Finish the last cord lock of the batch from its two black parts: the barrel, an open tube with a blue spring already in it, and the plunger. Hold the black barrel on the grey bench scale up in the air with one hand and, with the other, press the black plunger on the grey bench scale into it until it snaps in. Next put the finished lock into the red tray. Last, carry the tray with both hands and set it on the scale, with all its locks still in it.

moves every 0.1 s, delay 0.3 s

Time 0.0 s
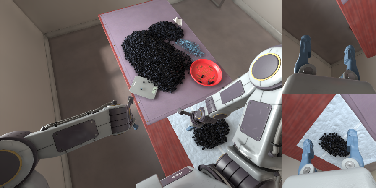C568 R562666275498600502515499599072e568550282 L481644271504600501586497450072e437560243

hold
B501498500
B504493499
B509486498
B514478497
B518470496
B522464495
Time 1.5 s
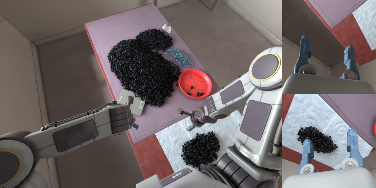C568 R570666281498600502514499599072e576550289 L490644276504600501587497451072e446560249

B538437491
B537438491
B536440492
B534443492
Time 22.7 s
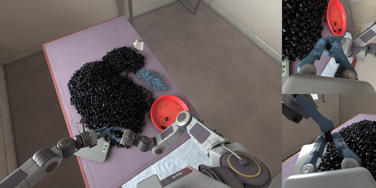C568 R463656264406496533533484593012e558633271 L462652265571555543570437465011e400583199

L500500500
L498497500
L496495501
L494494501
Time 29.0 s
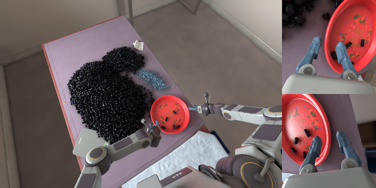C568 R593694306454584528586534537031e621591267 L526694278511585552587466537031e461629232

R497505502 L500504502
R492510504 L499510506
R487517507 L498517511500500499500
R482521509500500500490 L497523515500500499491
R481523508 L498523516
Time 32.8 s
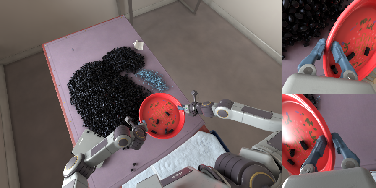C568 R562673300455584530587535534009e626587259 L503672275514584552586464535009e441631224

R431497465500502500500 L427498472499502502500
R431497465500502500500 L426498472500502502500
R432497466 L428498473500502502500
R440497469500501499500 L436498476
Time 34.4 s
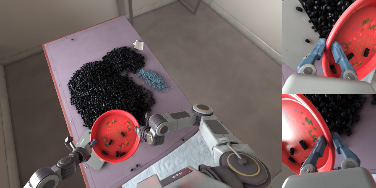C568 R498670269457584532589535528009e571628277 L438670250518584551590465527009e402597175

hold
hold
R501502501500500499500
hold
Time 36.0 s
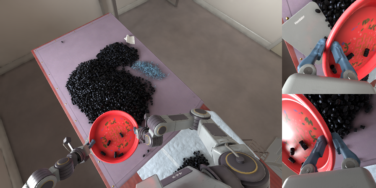C568 R496676260458584534590535524009e568636260 L435675244520584550591465523009e394602169

B491522483
B496509492
hold
hold
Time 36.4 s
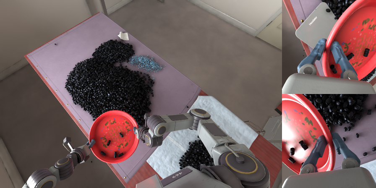C568 R492678262457584533590535527009e565639268 L432678244518584551590465526009e396605169

hold
hold
hold
hold
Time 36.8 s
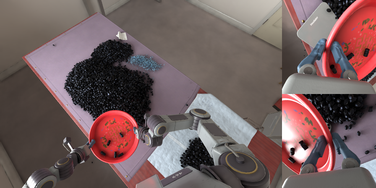C567 R494675269457584533590535528009e566636274 L433674250518584551590465527009e398601174

R500500500500500500500 L500500500500500500500
hold
hold
hold
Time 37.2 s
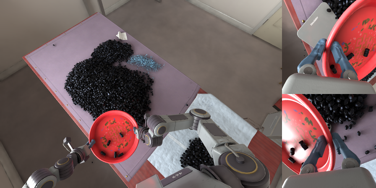C567 R494675269457584533590535528009e566636274 L433674250518584551590465527009e398601174

hold
hold
hold
hold
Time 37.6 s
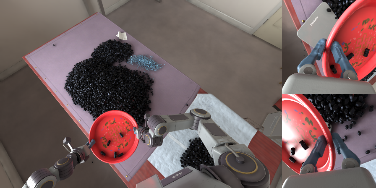C567 R494674269457584532589536527008e567636274 L433674250519584551590464526009e398601174

hold
hold
hold
hold
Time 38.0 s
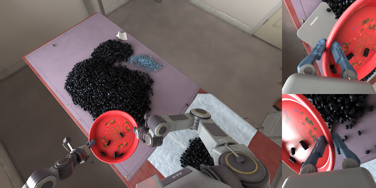C567 R494674269457584532589536527008e567636274 L433674250519584551589464526009e398601174

hold
hold
hold
hold
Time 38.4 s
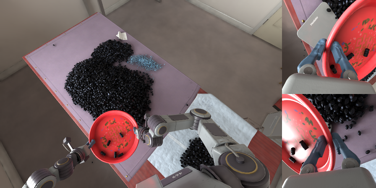C567 R494674269457584532589536527008e567636274 L433674250519584551589464526009e398601174

hold
hold
hold
hold
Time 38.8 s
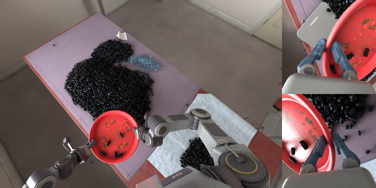C567 R494674269457584532589536527008e567636274 L433674250519584551589464526009e398601174

hold
hold
hold
hold
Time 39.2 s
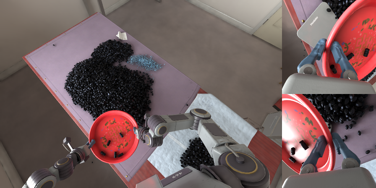C567 R494674269456584532589536527008e567636274 L433674250519584551589464526009e398601174

hold
hold
hold
hold
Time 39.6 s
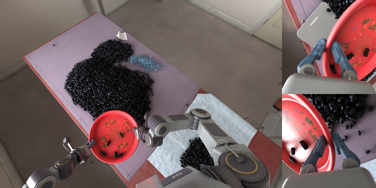C567 R494674268456584532589536527008e567636274 L433674250519584551589464526009e398601174

hold
hold
hold
hold
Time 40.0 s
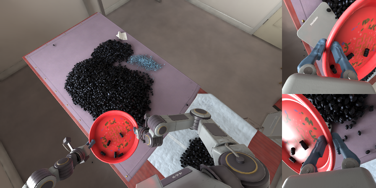C567 R494674268456584532589536527008e567636274 L433674250519584551589464526009e398601174

hold
hold
hold
hold
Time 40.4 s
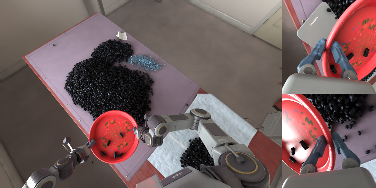C567 R494674268456584532589536527008e567636274 L433674250519584551589464526009e398601174

hold
hold
hold
hold
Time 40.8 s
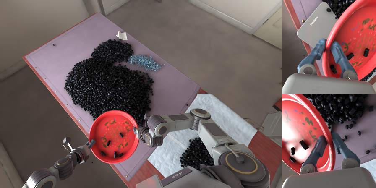C567 R494674268456584532589536527008e567636274 L433674250519584551589464526009e398601174

hold
hold
hold
hold
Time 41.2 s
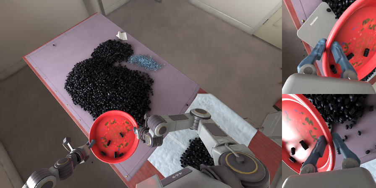C567 R494674268456584532589536527008e567636274 L433674250519584551589464526009e398601174

hold
hold
hold
hold
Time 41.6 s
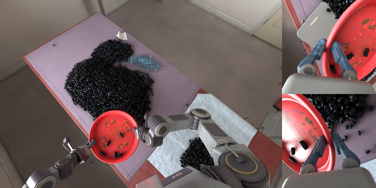C567 R494674268456584532589536527008e567636274 L433674250519584551589464526009e398601174

hold
hold
hold
hold
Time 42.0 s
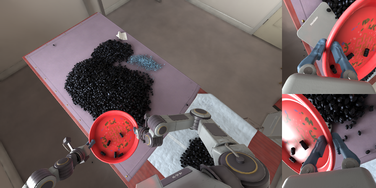C567 R494674268456584532589536527008e567636274 L433674250519584551589464526009e398601174

hold
hold
hold
hold
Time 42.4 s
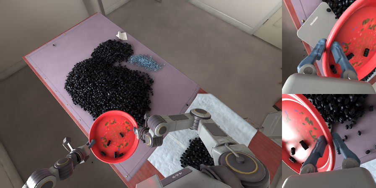C567 R494674268456584532589536527008e567636274 L433674250519584551589464526009e398601174

hold
hold
hold
hold
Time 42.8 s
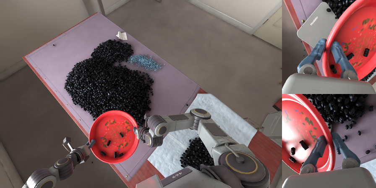C567 R494674268456584532589536527008e567636274 L433674250519584551589464526009e398601174

hold
hold
hold
hold
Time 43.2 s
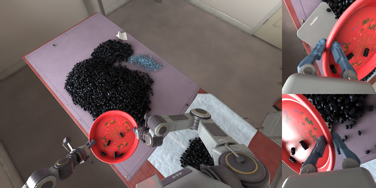C567 R494674268456584532589536527008e567636274 L433674250519584551589464526009e398601174

hold
hold
hold
hold
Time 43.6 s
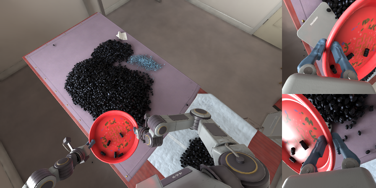C567 R494674268456584532589536527008e567636274 L433674250519584551589464526009e398601174

hold
hold
hold
hold
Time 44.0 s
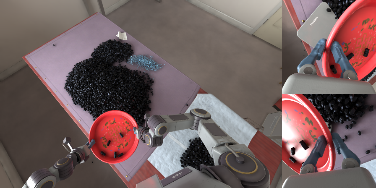C567 R494674268456584532589536527008e567636274 L433674250519584551589464526009e398601174

hold
hold
hold
hold
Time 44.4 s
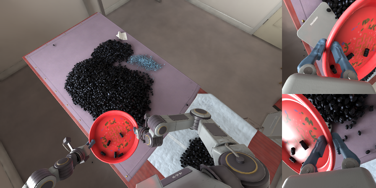C567 R494674268456584532589536527008e567636274 L433674250519584551589464526009e398601174

hold
hold
hold
hold
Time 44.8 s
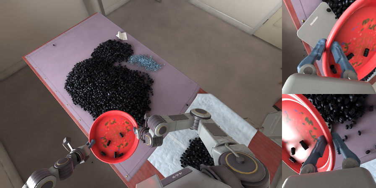C567 R494674268456584532589536527008e567636274 L433674250519584551589464526009e398601174

hold
hold
hold
hold
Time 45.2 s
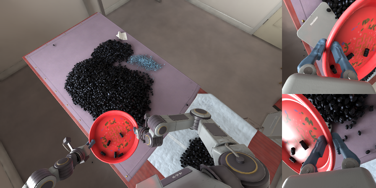C567 R494674268456584532589536527008e567636274 L433674250519584551589464526009e398601174

hold
hold
hold
hold
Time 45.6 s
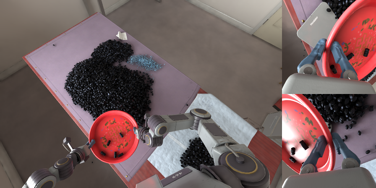C567 R494674268456584532589536527008e567636274 L433674250519584551589464526009e398601174

hold
hold
hold
hold
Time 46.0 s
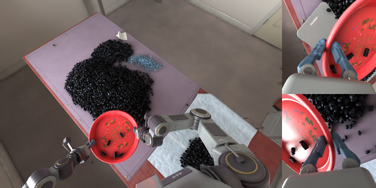C567 R494674268456584532589536527008e567636274 L433674250519584551589464526009e398601174

hold
hold
hold
hold
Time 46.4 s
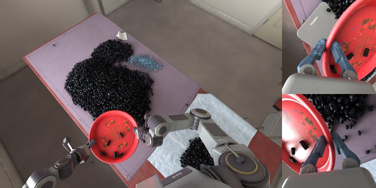C567 R494674268456584532589536527008e567636274 L433674250519584551589464526009e398601174

hold
hold
hold
hold
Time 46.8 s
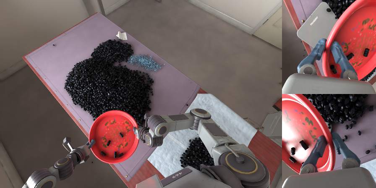C567 R494674268456584532589536527008e567636274 L433674250519584551589464526009e398601174

hold
hold
hold
hold
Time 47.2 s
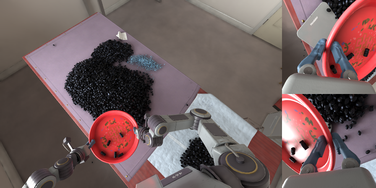C567 R494674268456584532589536527008e567636274 L433674250519584551589464526009e398601174

hold
hold
hold
hold
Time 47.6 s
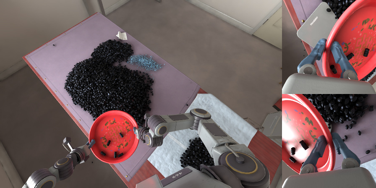C567 R494674268456584532589536527008e567636274 L433674250519584551589464526009e398601174

hold
hold
hold
hold
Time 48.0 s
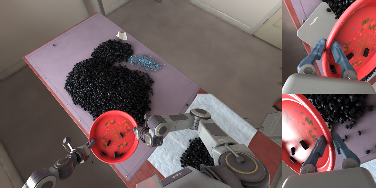C567 R494674268456584532589536527008e567636274 L433674250519584551589464526009e398601174

hold
hold
hold
hold
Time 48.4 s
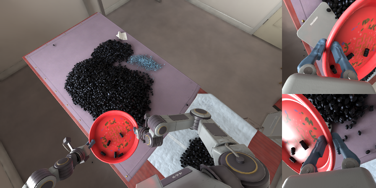C567 R494674268456584532589536527008e567636274 L433674250519584551589464526009e398601174

hold
hold
hold
hold
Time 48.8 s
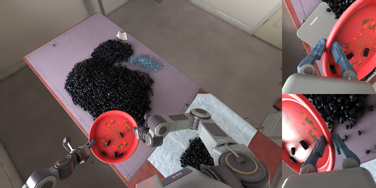C567 R494674268456584532589536527008e567636274 L433674250519584551589464526009e398601174

hold
hold
hold
hold
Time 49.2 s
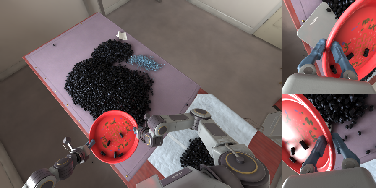C567 R494674268456584532589536527008e567636274 L433674250519584551589464526009e398601174

hold
hold
hold
hold
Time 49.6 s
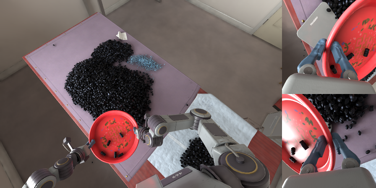C567 R494674268456584532589536527008e567636274 L433674250519584551589464526009e398601174

hold
hold
hold
hold
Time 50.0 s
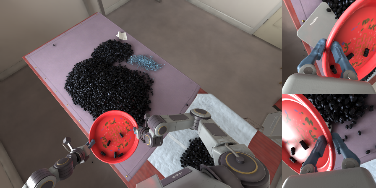C567 R494674268456584532589536527008e567636274 L433674250519584551589464526009e398601174

hold
R496503497500500499500 L496501496499499501500
R491505493499500499500 L490503491498499500500
R481508484498501499500e475511487 L480507483
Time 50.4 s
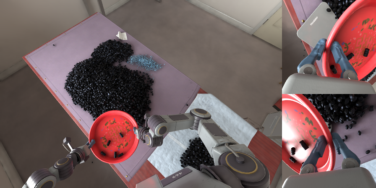C567 R494674268456584532589536527008e567636274 L433674250519584551589464526009e398601174

R471512476498501498500e468516479 L470511475497498500500
R462516468498501498500e464518474 L461515467497499500500
R456519462497500498500e464513477 L455519461497498501500
R455524460e466505486 L454524461497499501500
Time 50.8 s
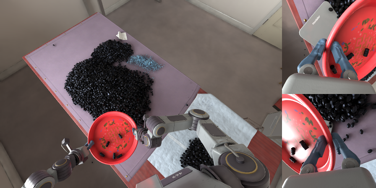C567 R490676266457585531589536527008e562638272 L430676247520584550589463527009e398598171

R458529462497500499500e467499492 L456529463497498502500
R464534467497500499500e470495496 L463535468497499502500
R471538474e473495495 L470539474497498502500
R479538482e478495495 L479539481
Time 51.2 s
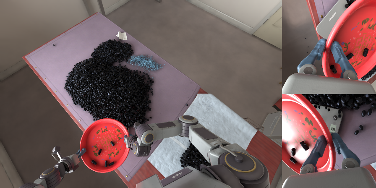C567 R477682254458586529590536525008e551640267 L417682236521585548588462528009e399593166

R487535488e482496496 L486536488
R493527494e487497497 L492529494
R497519498 L496520498
R499511500 L498512499
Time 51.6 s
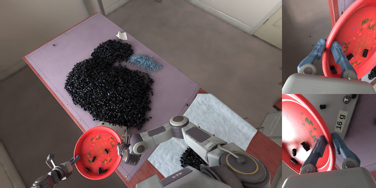C567 R468693246458587527590536524008e543638266 L408693228522586546588462529009e399597168

R500506500
hold
hold
L500500500499499502500
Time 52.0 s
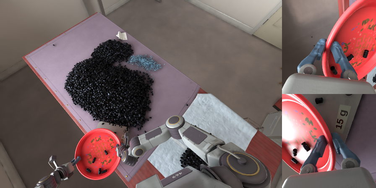C567 R467699245458587526590536524008e541637266 L406699227521586546588463529009e399600169

hold
R501500500501500498500 L500500500499499503500
hold
L499500500499499502500
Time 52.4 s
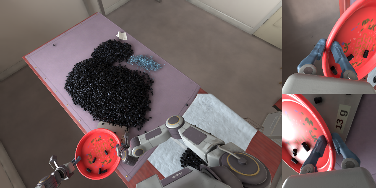C567 R467700245458587526590536524008e541637266 L406700227521586546588463530009e399601169

hold
hold
L499500501
hold
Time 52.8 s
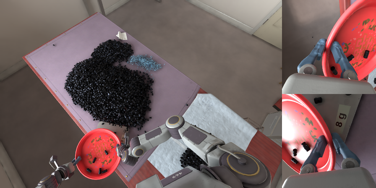C567 R467699245458587527590536524008e541637266 L406700227520587546588464530009e399600169

hold
R501501500
hold
hold
